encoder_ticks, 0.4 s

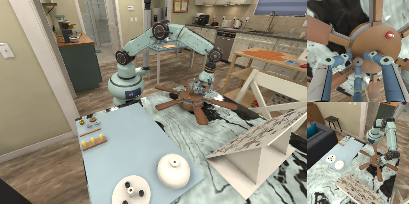R joints -32 45 63 -8 73 -168, 508 306 102, -8 -13 -99, -91 -39 12, 33, tips 0 -25 147, 22 12 147, -21 12 147. Torso joints 282. Base. Camera 1032 -368 574, -71 42 -57, 51 86 0
1680,2564,2764,1954,2882,134,33,0,-25,147,22,12,147,-21,12,147,282,0,0,2048

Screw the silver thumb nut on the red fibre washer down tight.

1680,2564,2765,1954,2881,142,23,0,-19,147,17,9,147,-17,10,147,282,0,0,2048
